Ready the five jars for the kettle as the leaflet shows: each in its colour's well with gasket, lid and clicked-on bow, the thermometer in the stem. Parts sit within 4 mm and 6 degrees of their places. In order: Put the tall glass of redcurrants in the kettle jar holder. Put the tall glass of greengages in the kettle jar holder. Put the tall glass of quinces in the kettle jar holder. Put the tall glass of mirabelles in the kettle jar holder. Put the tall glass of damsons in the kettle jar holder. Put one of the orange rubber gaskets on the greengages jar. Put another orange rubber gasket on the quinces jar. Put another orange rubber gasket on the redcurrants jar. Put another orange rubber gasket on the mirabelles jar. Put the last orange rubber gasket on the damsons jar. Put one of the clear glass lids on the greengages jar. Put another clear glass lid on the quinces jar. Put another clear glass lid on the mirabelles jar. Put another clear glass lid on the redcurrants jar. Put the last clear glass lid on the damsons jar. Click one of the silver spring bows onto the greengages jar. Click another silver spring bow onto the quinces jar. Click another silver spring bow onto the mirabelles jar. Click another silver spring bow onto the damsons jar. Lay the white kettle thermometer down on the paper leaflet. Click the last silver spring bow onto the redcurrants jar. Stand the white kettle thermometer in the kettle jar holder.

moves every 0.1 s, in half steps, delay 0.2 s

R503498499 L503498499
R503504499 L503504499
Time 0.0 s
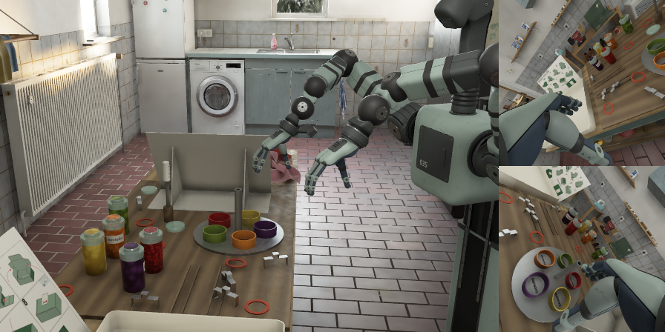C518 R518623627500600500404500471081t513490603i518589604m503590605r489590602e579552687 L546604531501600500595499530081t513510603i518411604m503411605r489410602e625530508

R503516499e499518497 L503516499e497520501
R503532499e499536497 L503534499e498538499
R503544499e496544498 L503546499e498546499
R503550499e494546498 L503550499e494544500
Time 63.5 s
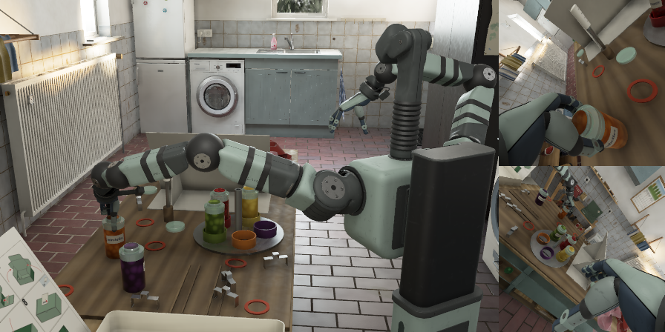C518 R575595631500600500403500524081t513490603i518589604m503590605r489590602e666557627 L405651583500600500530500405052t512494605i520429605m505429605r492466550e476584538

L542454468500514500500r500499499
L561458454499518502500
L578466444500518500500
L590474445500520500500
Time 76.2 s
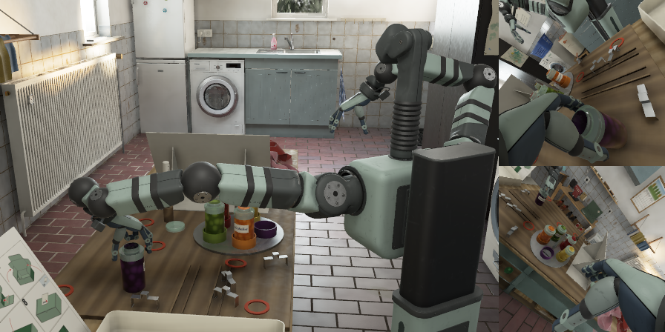C518 R575594631500600500403500524081t513490603i518589604m503590605r489590602e666557627 L428651540500600500416500446072t513503604i520419606m505418605r492466555e475596518

Lt500495500i500505500m500505500
Lt500495500i500506500m500505500
Lt500495500m500505500
Lt500495500i500505500m500505500
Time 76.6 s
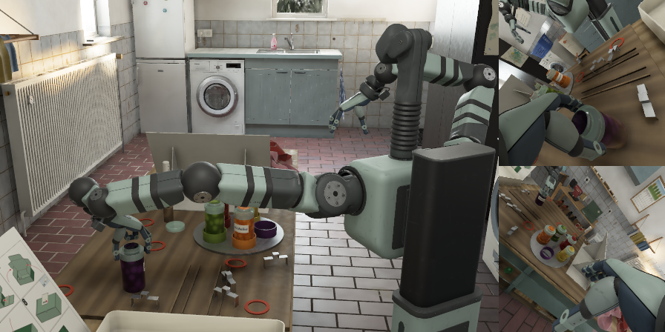C518 R575594631500600500403500524081t513490603i518589604m503590605r489590602e666557627 L428651540500600500416500446060t513497604i520424605m505424605r492466555e475596518

Lt499500500i500506500m500505500
Lt500499500i500501500m500501500
Lt500487500i500505500m500505499r500500499
Lt501475497i499510499m500509498r500500497
Lt502468495i499514499m500514497
Lt502470495i499514499
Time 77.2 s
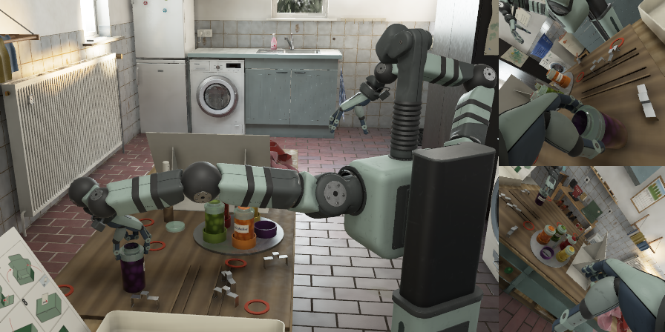C518 R575594631500600500403500524081t513490603i518589604m503590605r489590602e666557627 L428651540500600500416500446053t513494605i520428605m505428605r492466554e475596518

Lt502470494i498516499m500515497r500500498
Lr500500498
Lr500500498
hold
L504492500r500500498
L504482502
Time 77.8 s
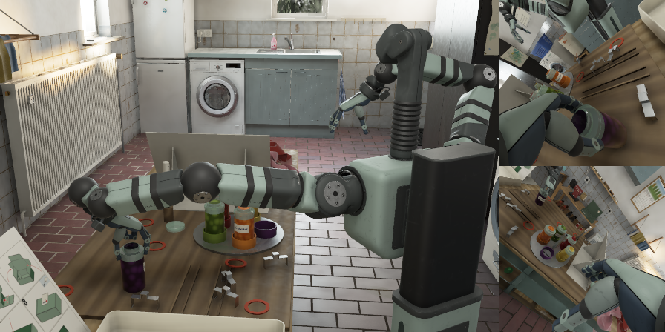C518 R575594631500600500403500524081t513490603i518589604m503590605r489590602e666557627 L428651539500600500416500446052t513493605i520428605m505428605r492466550e475596518

L505470515
L506460537499504502500r500499498
L509450560
L514444575500504500500
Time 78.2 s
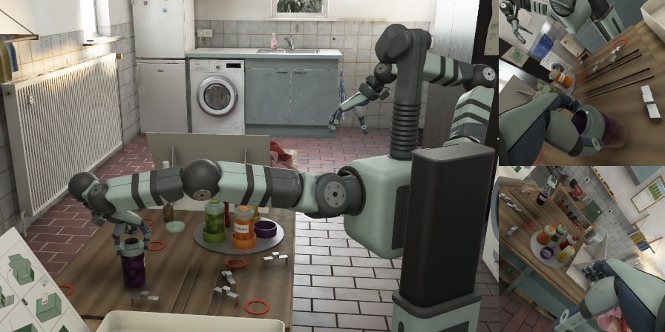C518 R575594631501600500403500524081t513490603i518589604m503590605r489590602e666557627 L428646544500600500415500447052t513493605i520428605m505428605r492466548e475593520

L518442581502506501500
L524442584502506501500
L528438583500504500500
L531438580500504500500
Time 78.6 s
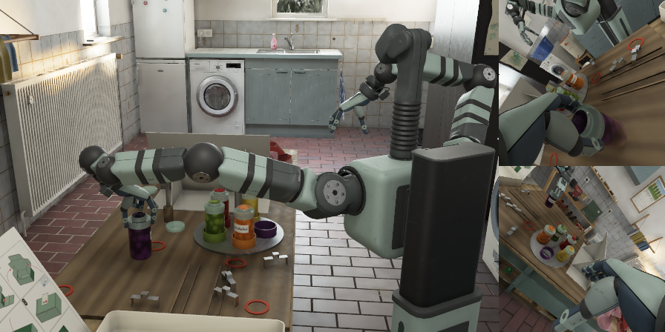C518 R575595631501600500403500524081t513490603i518589604m503590605r489590602e666557627 L431635561500600500413500451052t513493605i520428605m505428605r492465547e476585528

L539438577500506500500
L545438575502506501500e517462533
L547436574502504501500e521460533
L551436569502504501500e524460532
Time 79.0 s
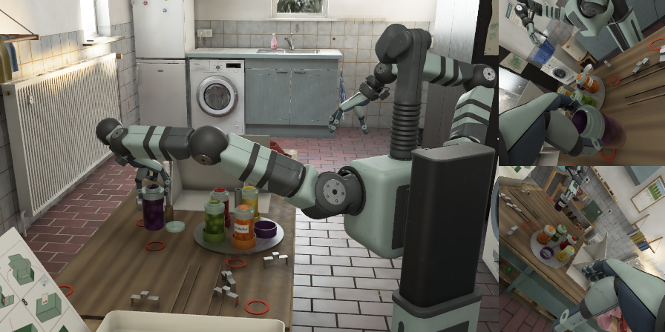C518 R575595631501600500403500524081t513490603i518589604m503590605r489590602e666557627 L438622579500600499411500454052t513493605i520428605m505428605r492465547e479576535

L558438568500506500500e523464529
L563440563500506500500e523466527
L566442560e528466522
L572444556503504499500e528466520
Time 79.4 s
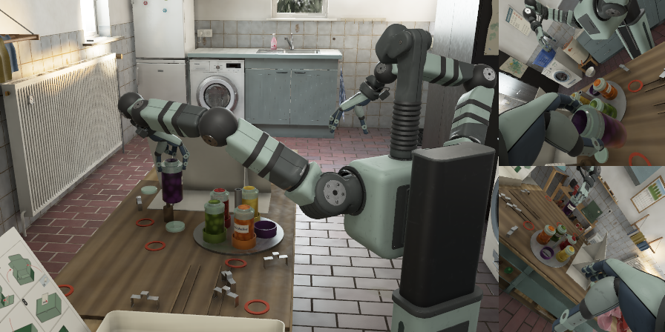C518 R575594631500600500403500524081t513490603i518589604m503590605r489590602e666556627 L449609595500600499409499458052t513493605i520428605m505428605r492465547e485568541

L579446550501506498500
L585450546500506500500
L588456543500506500500
L593464537500506500500
